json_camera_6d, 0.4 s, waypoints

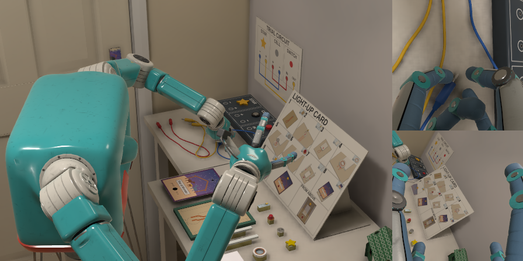R 136 36 1400, 30 -38 88, 94 24 -22, 126, tips 0 -73 123, 72 0 123, 0 72 123, -72 0 123. L 90 22 2256, 20 37 91, 21 -92 33, 0, tips 0 22 123, 16 0 124, 0 17 79, -17 0 123. Base. Camera 1159, -2 -87 -50
{"right": {"position": [0.136, 0.036, 1.400], "rotation": [0.129, -0.894, -0.428, 0.944, 0.243, -0.222], "gripper": 0.126, "thumb": [0.000, -0.073, 0.123], "index": [0.072, 0.000, 0.123], "middle": [0.000, 0.072, 0.123], "ring": [-0.072, 0.000, 0.123]}, "left": {"position": [0.090, 0.022, 2.256], "rotation": [-0.957, -0.127, 0.262, 0.212, -0.920, 0.329], "gripper": 0.000, "thumb": [0.000, 0.022, 0.123], "index": [0.016, 0.000, 0.124], "middle": [0.000, 0.017, 0.079], "ring": [-0.017, 0.000, 0.123]}, "base": [0.000, 0.000, 0.000]}

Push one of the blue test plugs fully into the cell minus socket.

{"right": {"position": [0.136, 0.036, 1.400], "rotation": [0.129, -0.895, -0.428, 0.944, 0.242, -0.222], "gripper": 0.126, "thumb": [0.000, -0.073, 0.123], "index": [0.072, 0.000, 0.123], "middle": [0.000, 0.072, 0.123], "ring": [-0.072, 0.000, 0.123]}, "left": {"position": [0.092, 0.030, 2.264], "rotation": [-0.956, -0.128, 0.264, 0.213, -0.920, 0.329], "gripper": 0.000, "thumb": [0.000, 0.022, 0.123], "index": [0.016, 0.000, 0.124], "middle": [0.000, 0.017, 0.080], "ring": [-0.017, 0.000, 0.123]}, "base": [0.000, 0.000, 0.000]}
